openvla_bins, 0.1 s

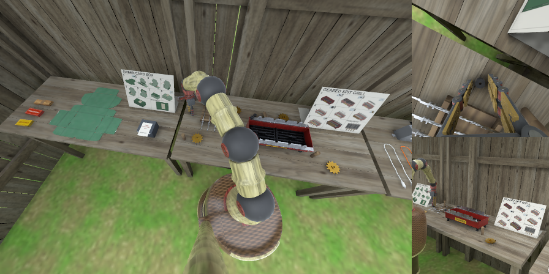R -117 -207 1119, -1 46 89, -34 -83 44, 40. Base. Camera 922, 0 -47 -88

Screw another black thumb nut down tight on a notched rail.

128 128 128 128 128 128 8 128 128 128
